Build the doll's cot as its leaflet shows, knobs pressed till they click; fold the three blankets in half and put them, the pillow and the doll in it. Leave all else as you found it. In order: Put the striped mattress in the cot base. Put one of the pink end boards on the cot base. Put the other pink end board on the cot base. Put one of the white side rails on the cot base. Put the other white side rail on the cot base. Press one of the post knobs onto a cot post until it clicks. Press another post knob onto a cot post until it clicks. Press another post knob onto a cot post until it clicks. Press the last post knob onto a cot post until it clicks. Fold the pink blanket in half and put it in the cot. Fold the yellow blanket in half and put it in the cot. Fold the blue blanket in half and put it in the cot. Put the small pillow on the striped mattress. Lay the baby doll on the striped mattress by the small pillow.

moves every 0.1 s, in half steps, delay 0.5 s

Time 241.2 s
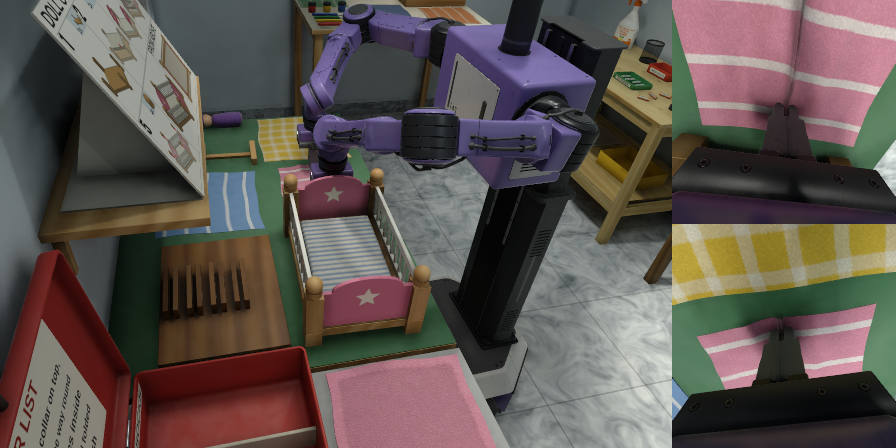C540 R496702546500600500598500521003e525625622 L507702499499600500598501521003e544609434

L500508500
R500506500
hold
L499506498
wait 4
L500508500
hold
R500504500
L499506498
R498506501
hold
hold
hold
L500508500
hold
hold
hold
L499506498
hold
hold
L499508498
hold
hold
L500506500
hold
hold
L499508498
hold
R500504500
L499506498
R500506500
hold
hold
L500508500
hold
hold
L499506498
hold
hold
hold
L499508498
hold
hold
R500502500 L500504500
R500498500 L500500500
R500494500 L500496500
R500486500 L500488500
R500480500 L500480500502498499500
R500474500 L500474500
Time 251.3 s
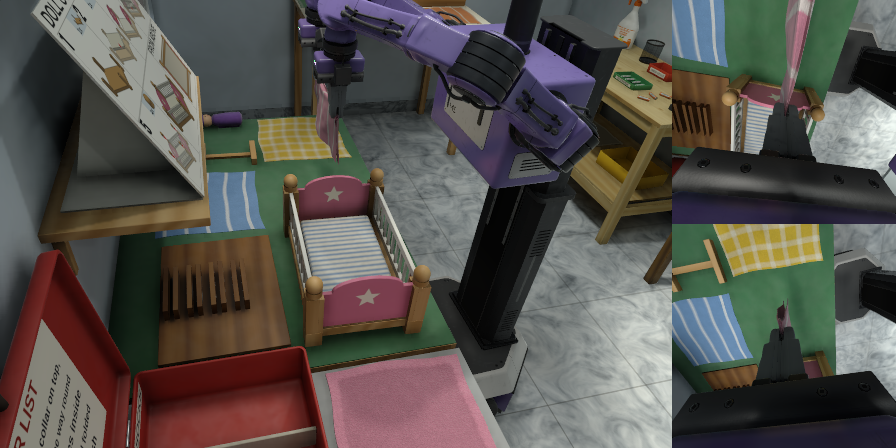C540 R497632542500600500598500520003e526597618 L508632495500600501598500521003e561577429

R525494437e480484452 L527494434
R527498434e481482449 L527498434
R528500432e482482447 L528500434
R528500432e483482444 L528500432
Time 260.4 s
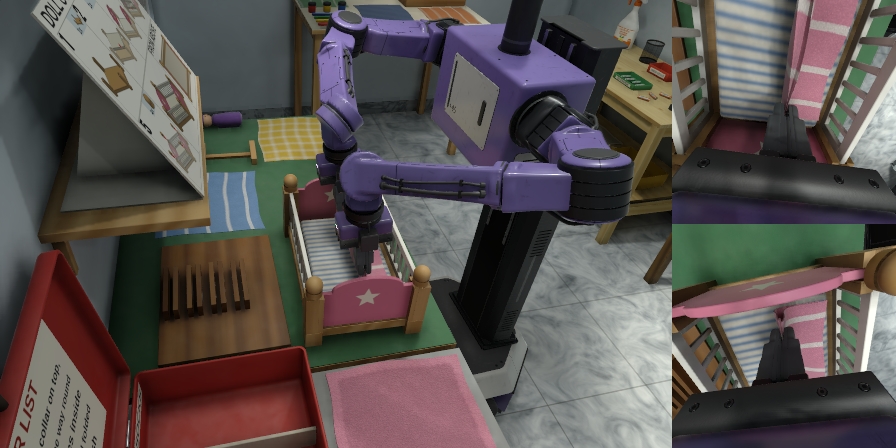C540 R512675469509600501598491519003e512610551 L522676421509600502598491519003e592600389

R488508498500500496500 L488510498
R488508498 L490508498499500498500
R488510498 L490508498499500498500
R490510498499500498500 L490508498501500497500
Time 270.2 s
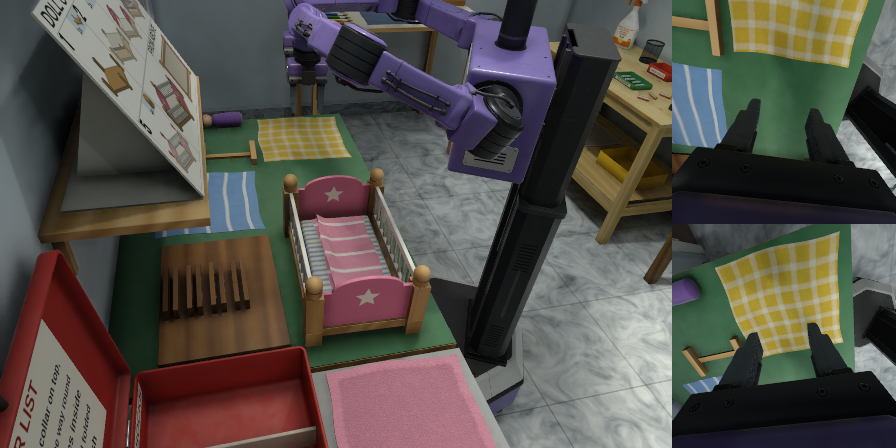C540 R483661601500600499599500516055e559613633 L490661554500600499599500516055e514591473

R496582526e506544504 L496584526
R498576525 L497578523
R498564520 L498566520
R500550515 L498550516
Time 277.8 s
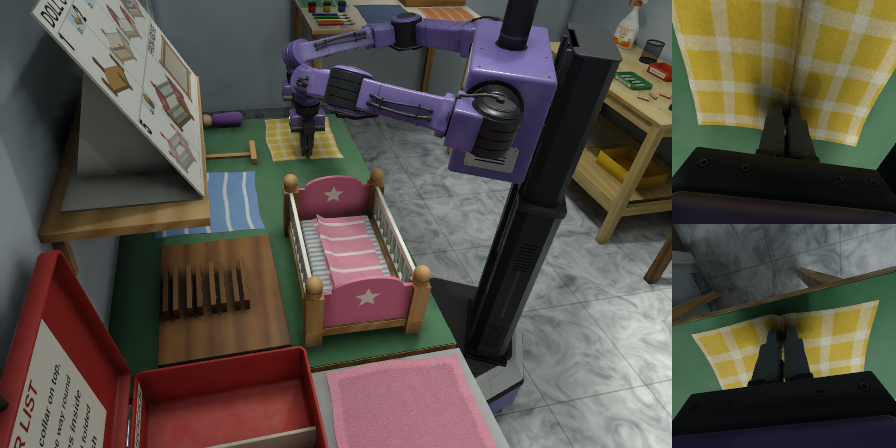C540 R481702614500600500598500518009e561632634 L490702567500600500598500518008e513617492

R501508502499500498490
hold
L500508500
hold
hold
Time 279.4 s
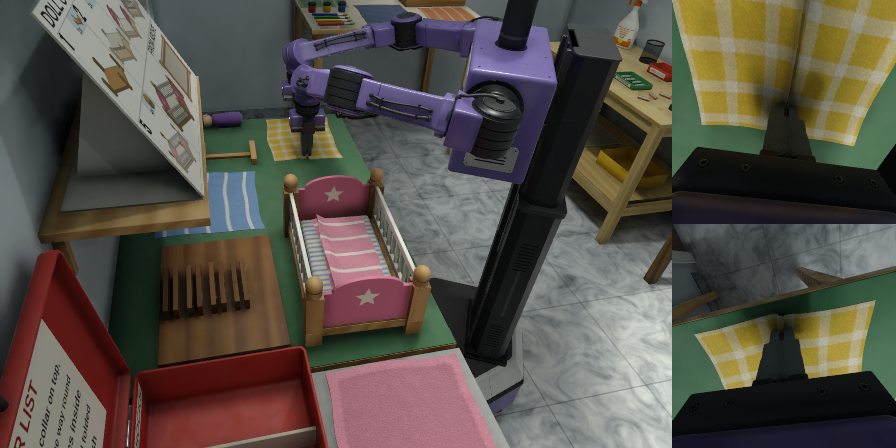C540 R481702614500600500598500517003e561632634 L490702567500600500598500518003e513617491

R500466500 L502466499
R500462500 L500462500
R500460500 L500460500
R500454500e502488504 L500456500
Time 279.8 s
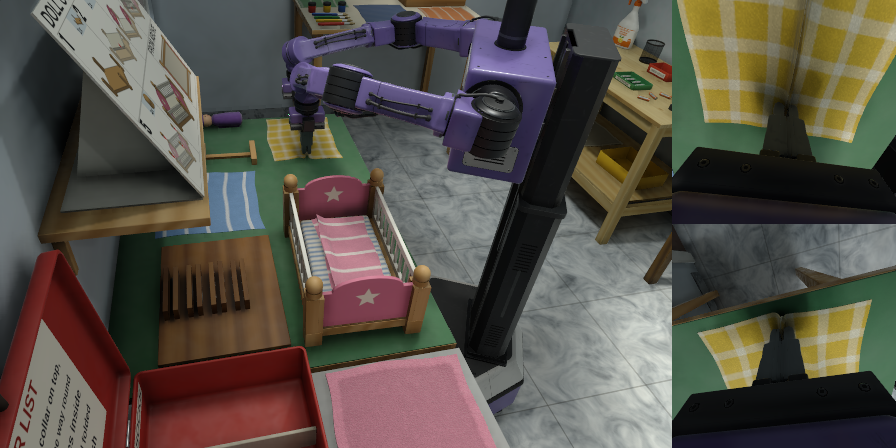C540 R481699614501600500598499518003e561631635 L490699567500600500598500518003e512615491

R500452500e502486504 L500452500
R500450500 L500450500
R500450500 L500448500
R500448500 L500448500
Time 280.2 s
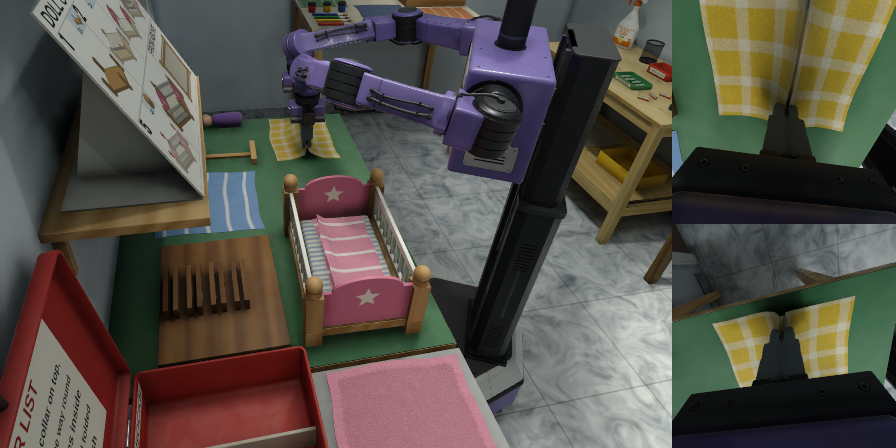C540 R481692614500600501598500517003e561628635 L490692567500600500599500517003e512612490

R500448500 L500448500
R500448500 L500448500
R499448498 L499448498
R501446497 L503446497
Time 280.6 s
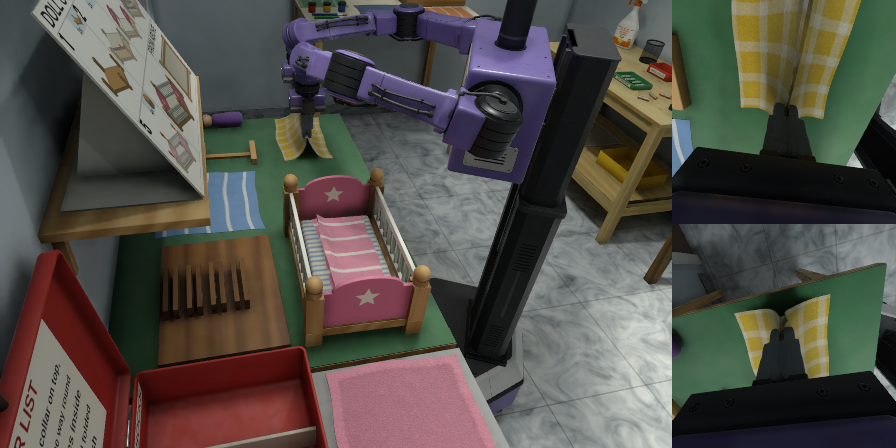C540 R481684614500600501598500518003e562625636 L490684567500600500599500517003e513607489

R504444494e500478500 L504444494
R508442492e503482503 L508442492
R509438492 L509438492
R512436488 L511436489
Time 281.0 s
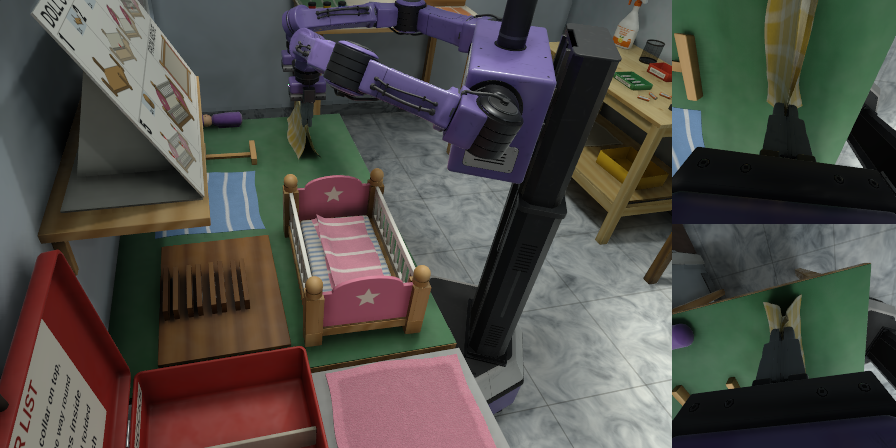C540 R481675614500600501598500518003e562620636 L489675567500600500599499517003e513603488

R513434486 L512434486
R513432484 L513432486
R515430483 L515430485
R515432485 L515432485
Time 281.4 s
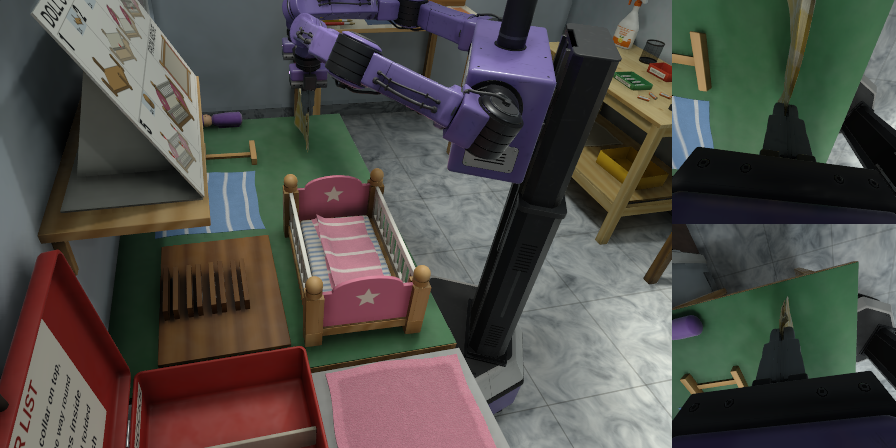C540 R482665613500600501598500517003e562617637 L491665565500600500599500517003e514597486

R515430485e505470496 L515432483497500499500
R513430486 L515432485
R513432484 L515430485
R515430483 L513430486
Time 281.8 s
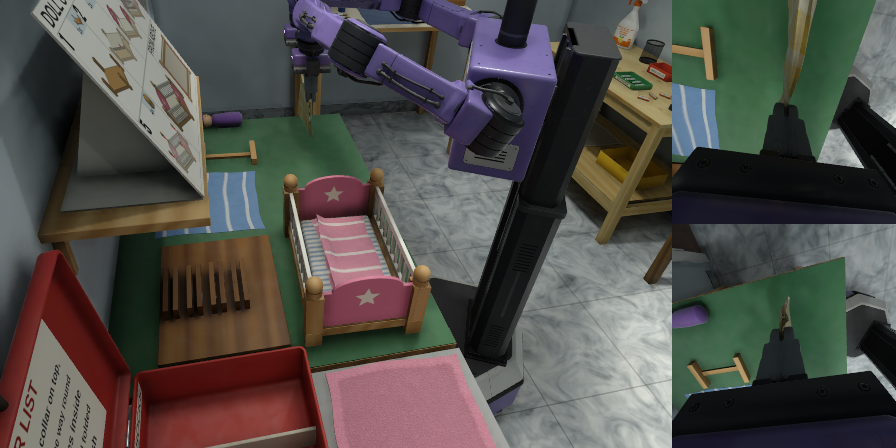C540 R484656610500600501598500517003e563611637 L492655563500600500599500517003e516591483

R515432485 L513432484
R513438486 L513440486
R511448489 L512448488
R509460490 L509460492
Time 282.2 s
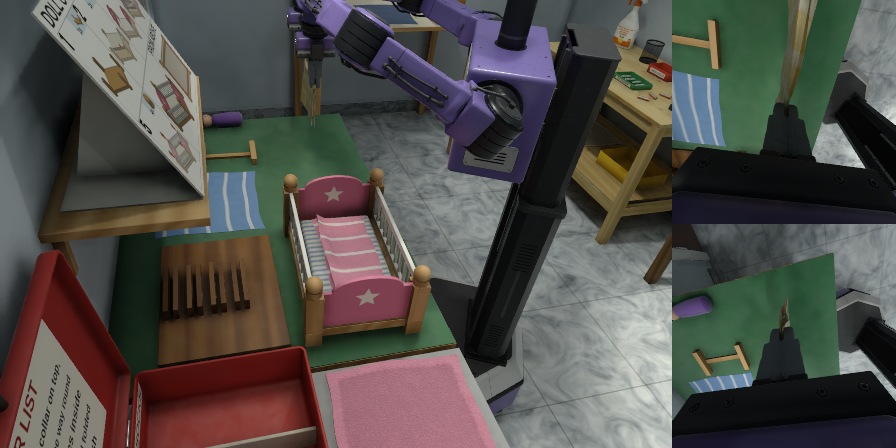C540 R486644608500600501598500518003e564605636 L495644561501600500599499517003e518585481

R508470492 L506470493
R505482496 L503482497
L501490497
hold
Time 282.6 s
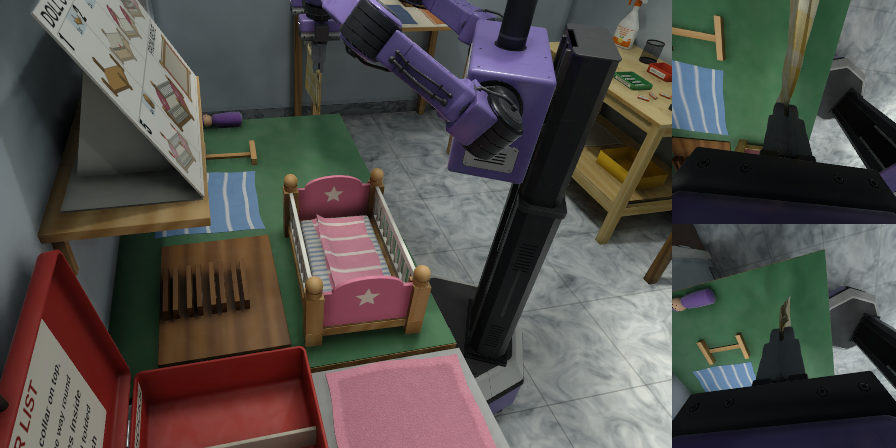C540 R489633605500600501598500517003e564599634 L497633558501600499599499517003e521580478

hold
hold
hold
hold
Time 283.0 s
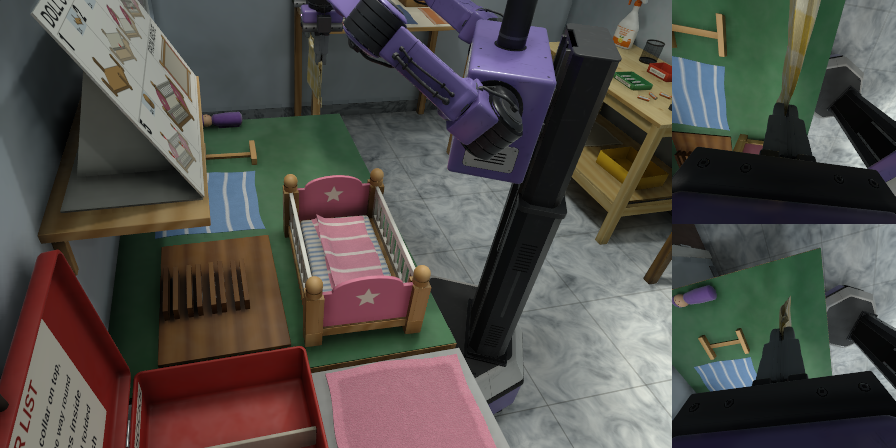C540 R490630604500600501598500518003e565596634 L498629558501600499599499517003e522579478

hold
hold
hold
hold
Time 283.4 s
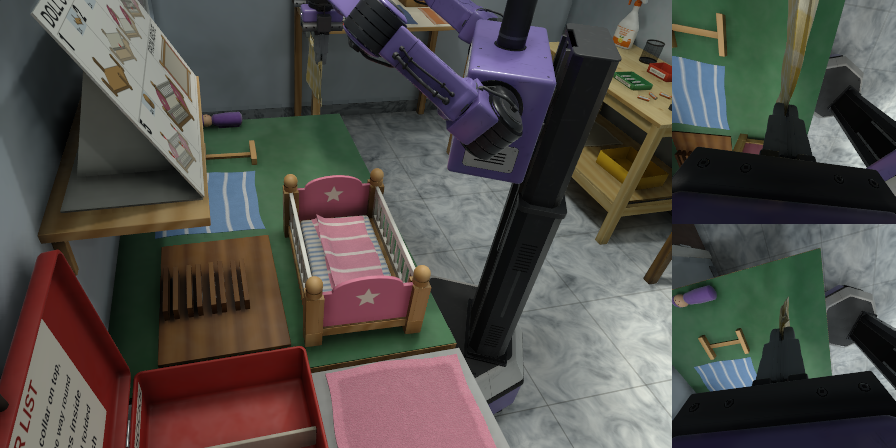C540 R489630605500600501598500518003e565596634 L498629558501600499599499517003e522579478

hold
R500498500
hold
B500500506
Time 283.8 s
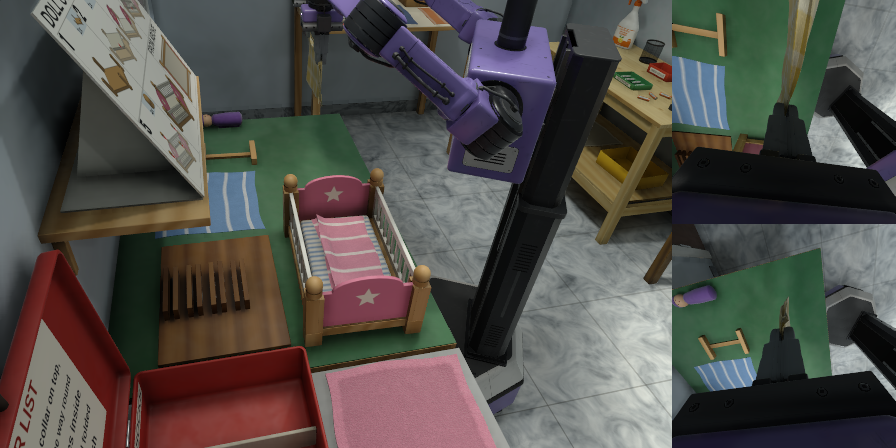C540 R489630605500600501598500518003e565596634 L498629558501600499599499517003e522579478

B500500519
R498500496 B500500535
R498500494500498500500 L498500494 B500500549
R497500493 B500500559
L500500496503498501500 B500500567
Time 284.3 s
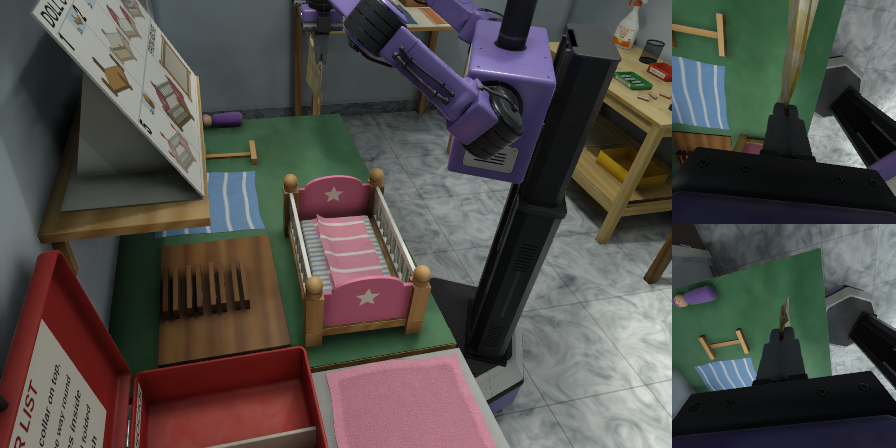C540 R489630603500600501598500519003e564596633 L497629557501600499598499518003e522579477

L501500497 B500500572
B500500574
R501498497 L501500497500500500500 B500500572
B500500567
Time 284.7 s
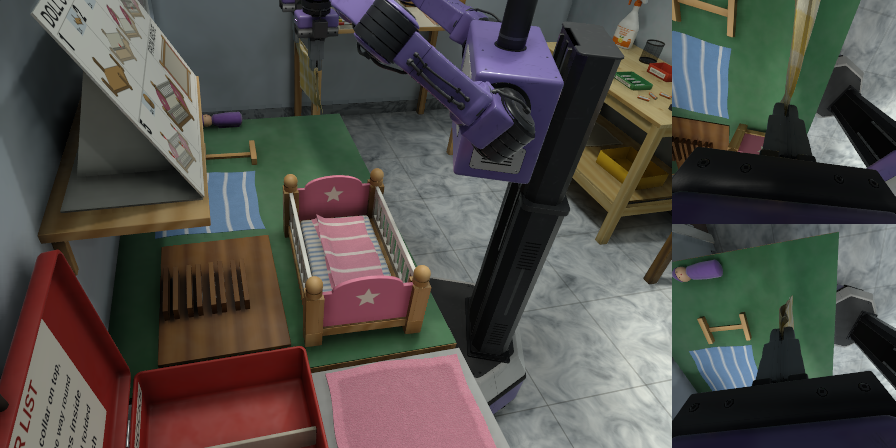C540 R477630583500600501594500534003e550596626 L493629538501600499594499533003e528579465

B500500559
B500500549
R502500504 L502498504 B500500536
Re496510502 B500500521
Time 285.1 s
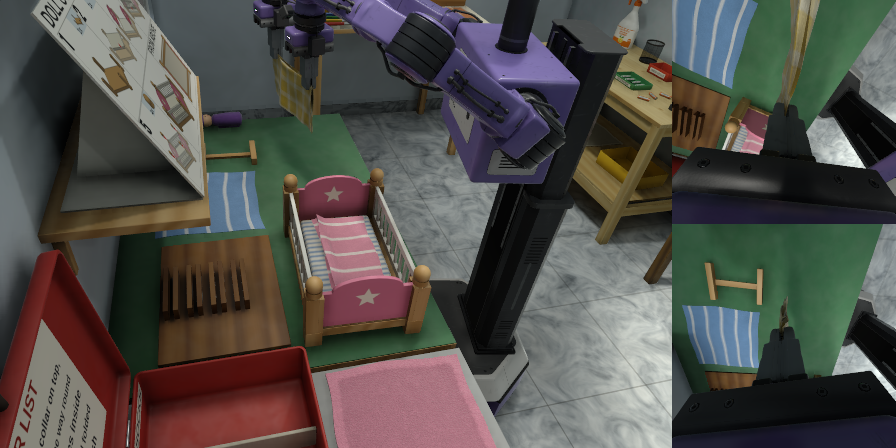C540 R467630552500600501584500554003e528596609 L492630511500600500585499553003e542579448

R500500506 L500500504
L499500507
L500500504
hold
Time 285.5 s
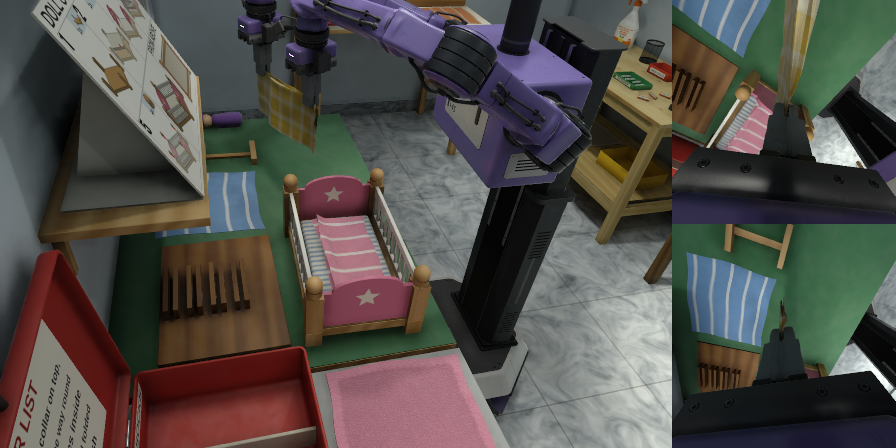C540 R464629533500600501577500564003e515596595 L494630496501600500577499563003e554579438

hold
hold
hold
hold
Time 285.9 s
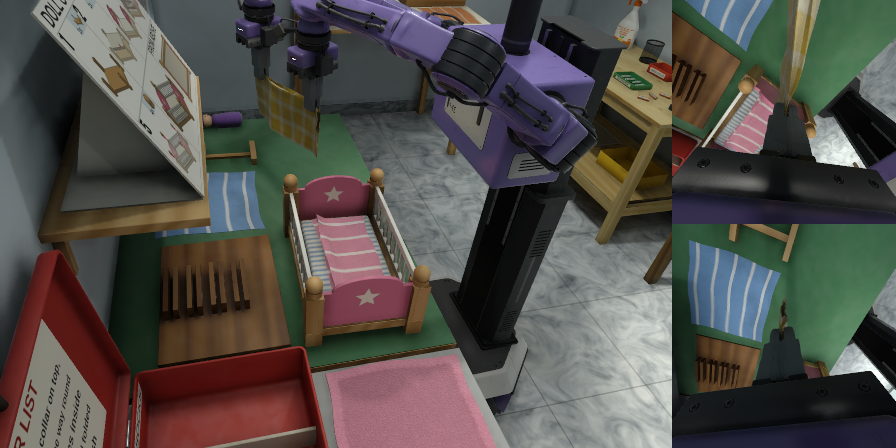C540 R464630532500600500576500565003e514597595 L494629496501600500577499564003e555579437

R503500497500502500500 L500500496500502500500
R507500491500504500500 L501500487500504500500
R512500482500506500500 L503500477500506500500
R518498475500508500500 L504500468500508500500
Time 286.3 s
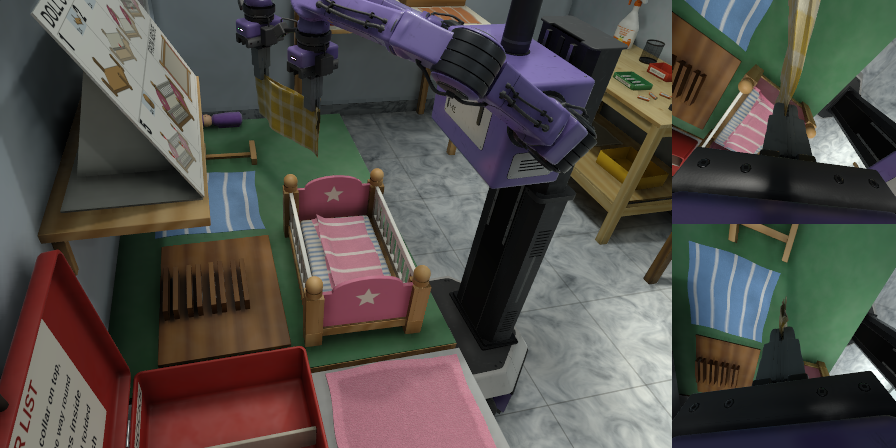C540 R464630532500600501576500565003e514597595 L494629495501600500577499564003e555579437

R523498466500512500500 L504500459500512500500
R527498460500514500500 L505498450500514500500
R530500453500516500500 L507498440500516500500
R534498447500518500500 L507498434500518500500
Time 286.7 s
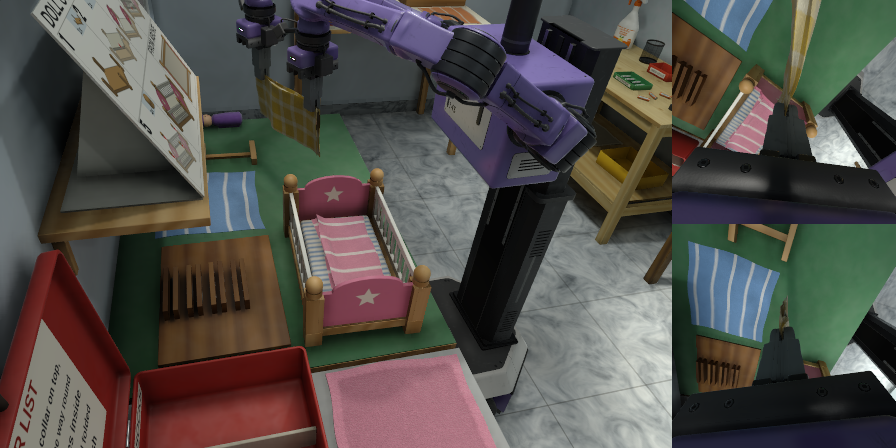C540 R465630531500600501578500563003e514597594 L494629494501600500578499563003e555579436

R538500445500520500500e499488472 L509498429500520500500
R539498442498522501500e498488470 L508500427500522500500
R539498442498522501500e500488470 L507498425500522500500
R539498442497522499500e501484467 L507500425498520501500
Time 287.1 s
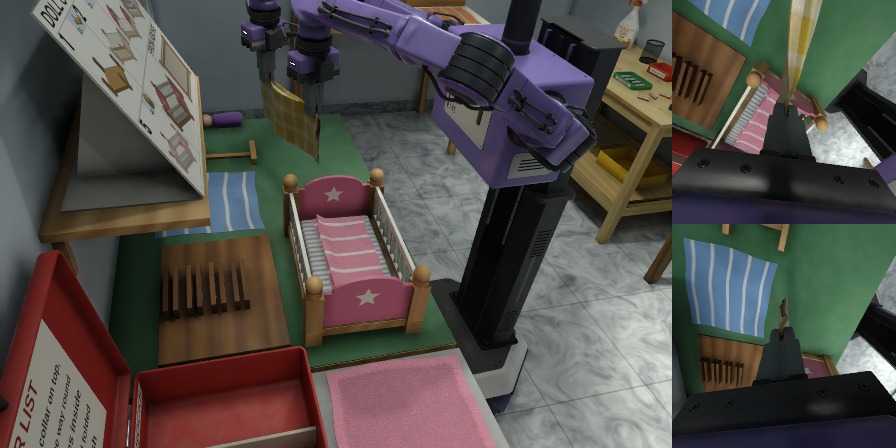C540 R468629524500600501582500557003e514595592 L495629486500600500582499557003e558578430

R540500442499522498500e502484464 L507498425498520501500
R539500442500522500500e503482462 L508498427500520500500
R539498442500522500500e504482459 L508498427500522500500
R539498442500520500500e504484459 L508500427499522498500
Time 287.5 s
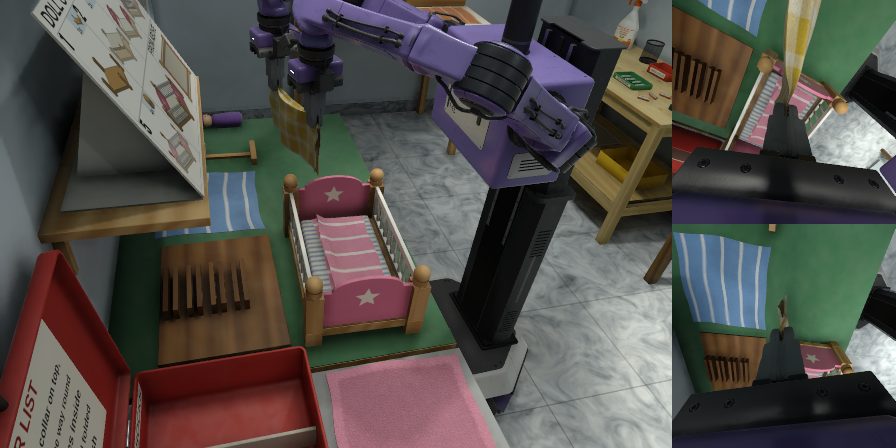C540 R475629514500600500589500545003e514592587 L496629472500600501589500545003e562579422

R536498441500520500500 L508500427499520498500
R534500442500518500500 L507500430500518500500
R532500441498516501500 L507500430500516500500
R529500440498512501500 L510500431498512501500
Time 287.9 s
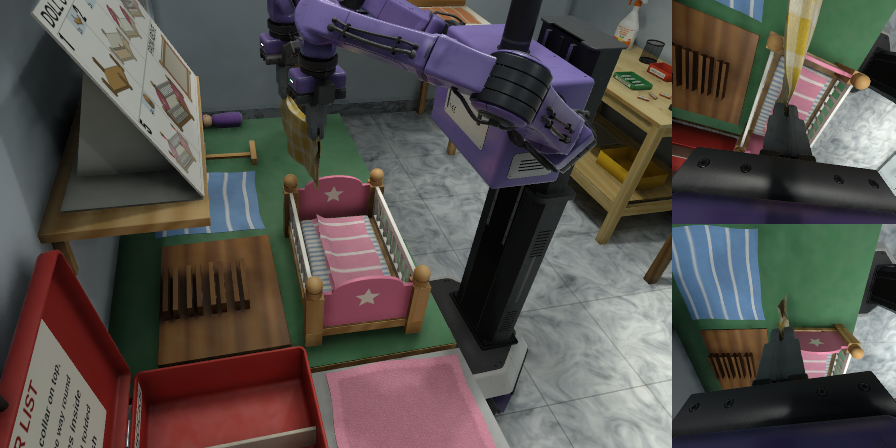C540 R481629505500600500594500535003e515589580 L497629462500600501594500535003e567579415

R526502439498510501500 L510502431498510501500
R522502439500508500500e508500442 L511502433
R517504438e507506440 L511504434500504500500
R514504435 L511504434
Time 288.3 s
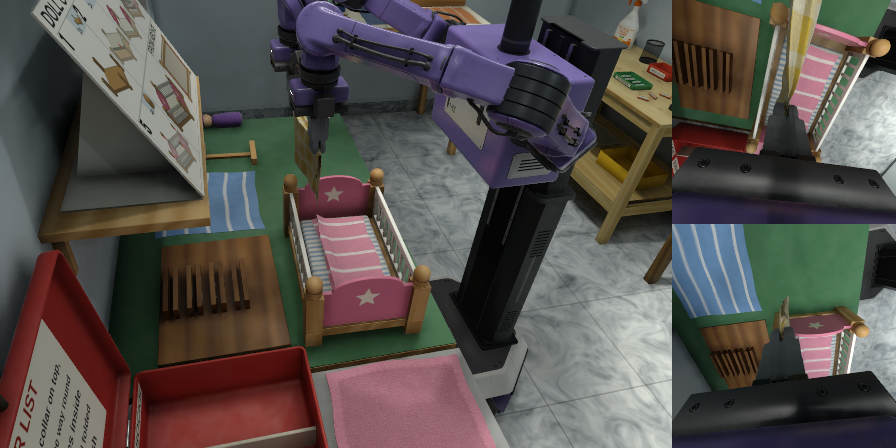C540 R487629495500600501597500525003e516587573 L498629450500600501597500525003e572580410

R512504436 L512504436
R512504436 L512504436
R512508441 L512506441
R512512445 L511510443
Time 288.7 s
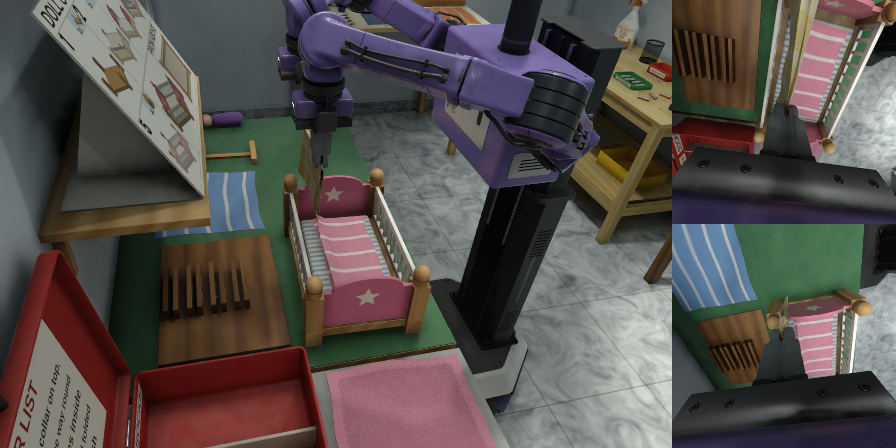C540 R490629485500600500598500520003e517586564 L500629438500600500598500521003e577581405

R509518450 L508516451
R506522458 L506522458
R505528465 L506530467
R504534474e499524477 L504536474
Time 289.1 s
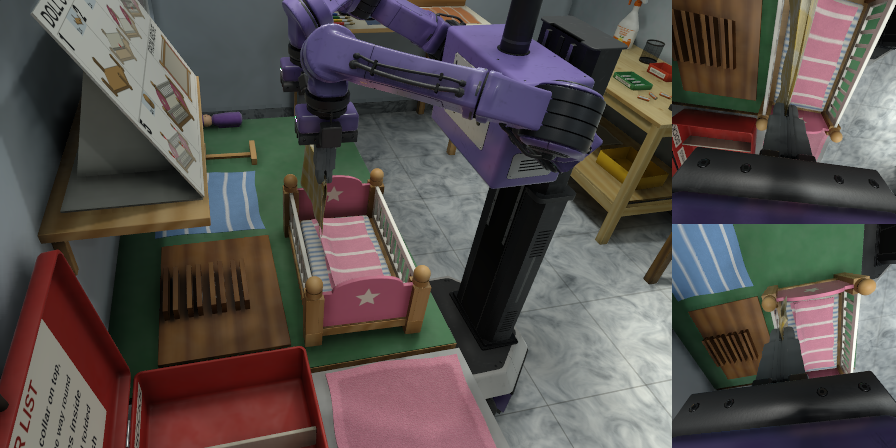C540 R492630474500600501598500520003e520587553 L502630428500600500598500520003e581583401

R501540482 L503542481
R500546489 L500544489
R498548496 L500548494500502500500
R499550498 L499548498
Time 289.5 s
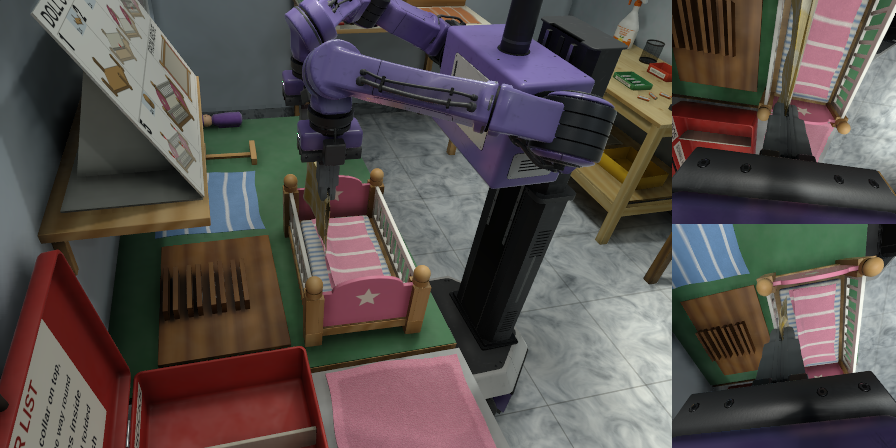C540 R494634466500600500598500520003e522589545 L503634419500600500598500520003e584585399

R500548500 L500548500
R500546500 L500548500
R501546502 L500546500
R500544500e489524505 L500544500
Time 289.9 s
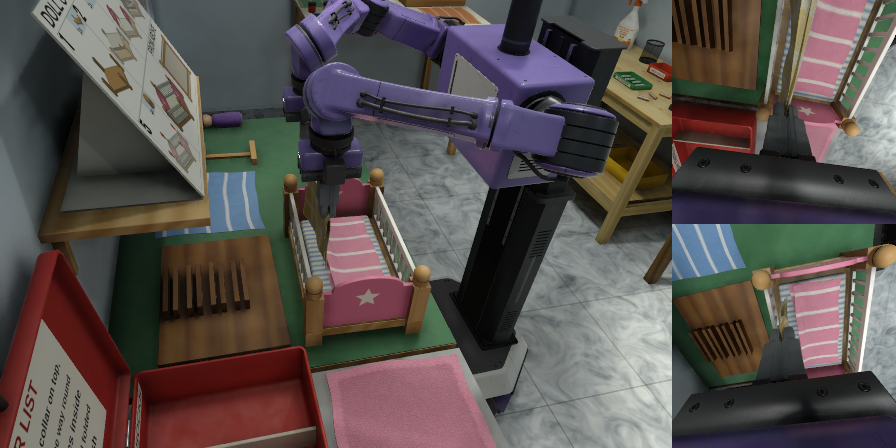C540 R494642464500600500598500520003e521593543 L503642417500600500598500520003e584588396

R500540500 L501540502
R500536500 L501536502
R501530502 L501530502
R501526502 L500524500
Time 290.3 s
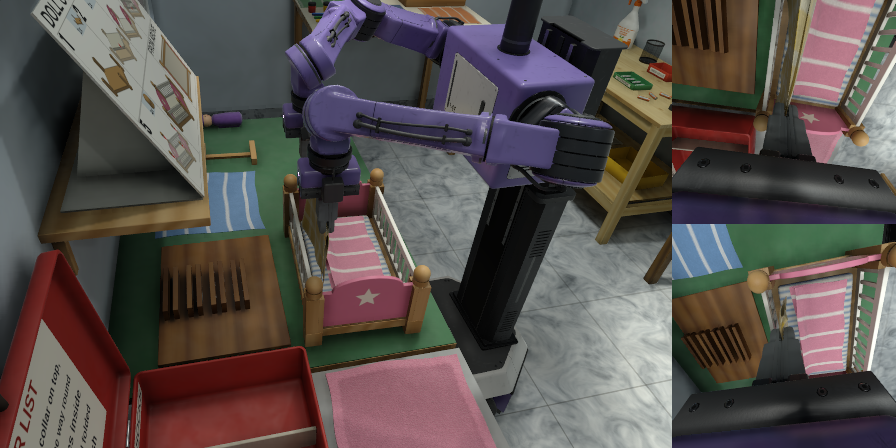C540 R494649464500600500598500520003e519596544 L503649417500600500598500519003e584591395

R500520500 L500520500
R500514500 L500514500
R500508500 L500508500
hold
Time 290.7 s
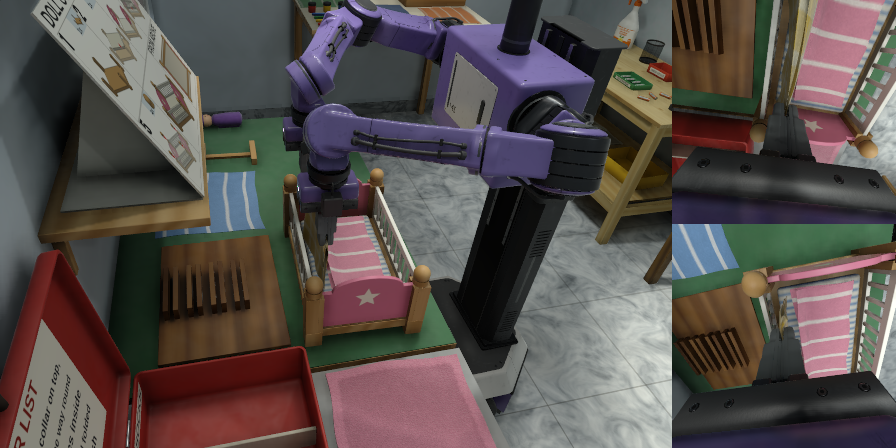C540 R494656464500600500598500520003e518599545 L503656417500600500598500519003e584593394

hold
hold
hold
hold
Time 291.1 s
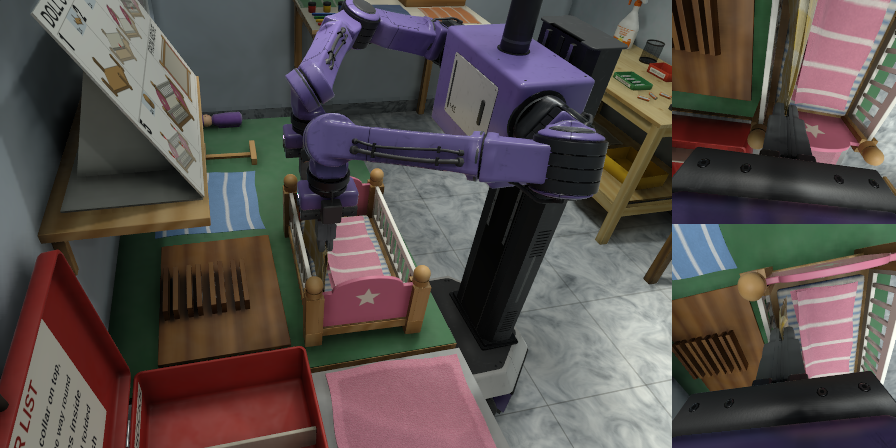C540 R493658464500600500598500520003e517600545 L503658417500600500598500520003e583594394

hold
R501502502 L501502502
R503504501 L503506501
R503508503500502500500 L505508502
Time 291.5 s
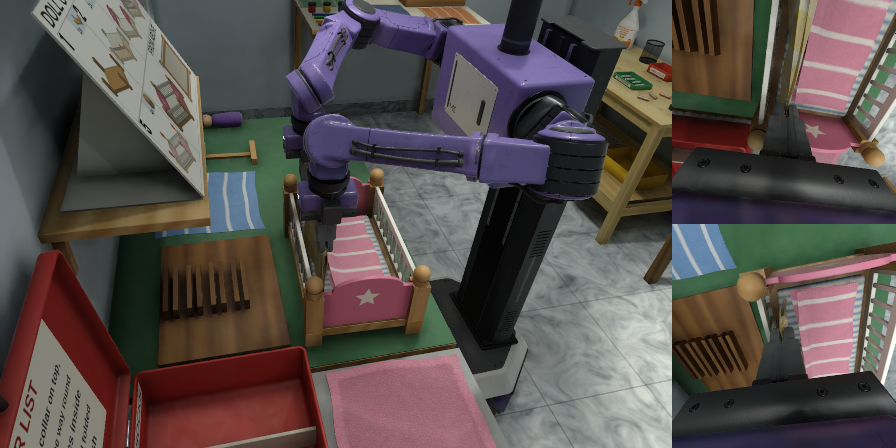C540 R494658464500600500598500520003e517601545 L503658417500600500598500520003e583595394

R505512502 L505512502
R505514502 L505512502
R505514502 L505514502
R506514504 L505514502
R508512503 L507514501
R508512503 L507512501498500501500
R510512502 L508510503
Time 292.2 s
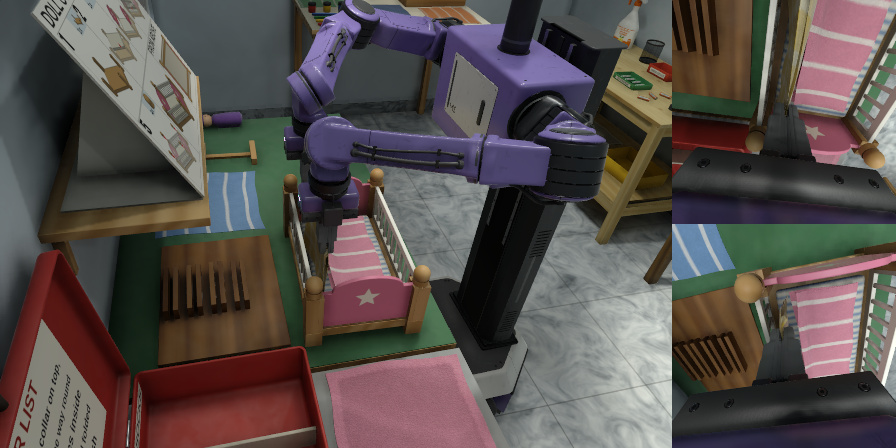C540 R494660464500600500598500519003e517601545 L504660418500600500598500519003e584595393

R510512502 L510510502
R510510502498500501500 L510510502
R510508502 L510510502501500502500
R510508502499500503500 L510510504
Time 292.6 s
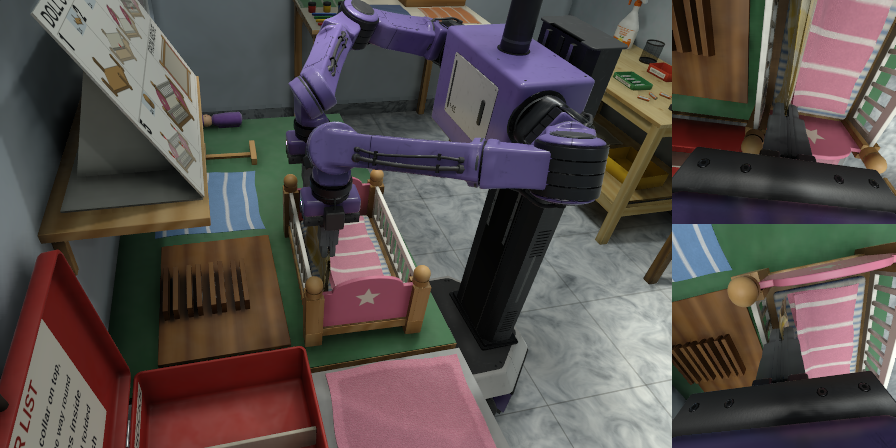C540 R495662465500600500598500519003e516601546 L505663418500600500598500520003e584596393

R510508504 L512510503499500503500
R512510503 L512508502499500503500
R512510503e496506506 L512508502499500503500
R512508502499500503500 L510508502
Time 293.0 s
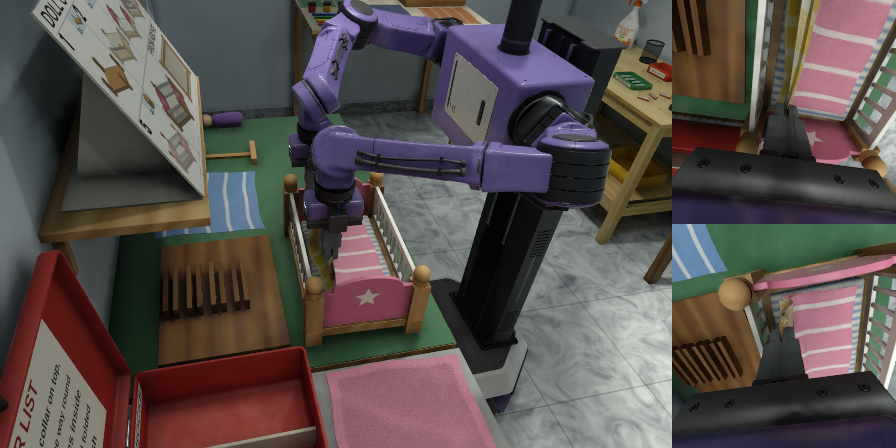C540 R497664465499600500598501519003e516601547 L506664418499600500598501520003e585597392

R510508502 L510508504499500503500
R510508502499500503500 L512508503
R512508503 L512508503
R512508503499502503500 L512510502499500503500
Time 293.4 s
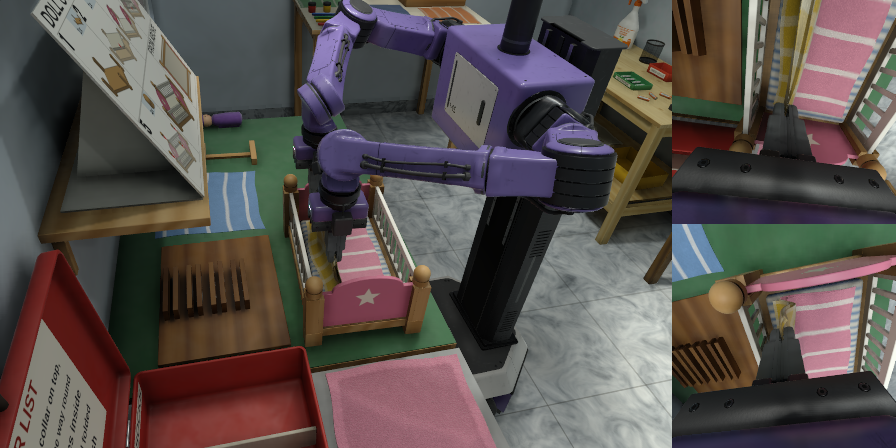C540 R498666466498600499598502519003e516601548 L508666419498600499598502520003e587598391

R512508502 L510510502
R510510502499500503500 L510510502
R510510502 L512508503501500502500
R510510504501500502500 L512508502
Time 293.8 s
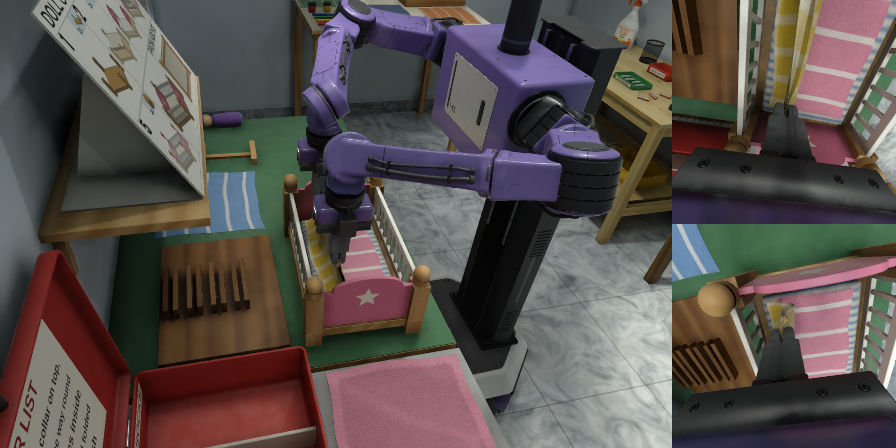C540 R501667466497600499598503520003e515602549 L510667419497600499598504520003e589599390

R512508503501500502500 L512508502499500503500
R512508502499500503500 L512508502499500503500
R512508502499500503500 L512508502499500503500
R510508502 L510508504
